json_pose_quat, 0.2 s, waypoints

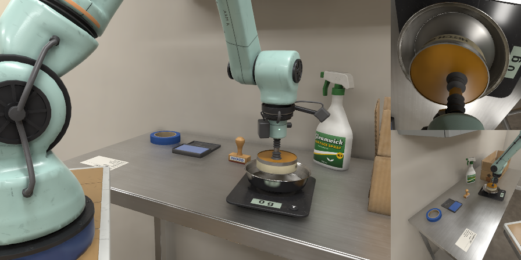R 733 133 88, 7 7 -99, -29 -95 -9, 0. Camera 381 -487 321, 25 94 -24, 97 -25 0
{"arm": {"position": [0.733, 0.133, 0.088], "rotation": [0.040, -0.988, 0.148, -0.030], "gripper": 0.000}}

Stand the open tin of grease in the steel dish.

{"arm": {"position": [0.734, 0.133, 0.071]}}
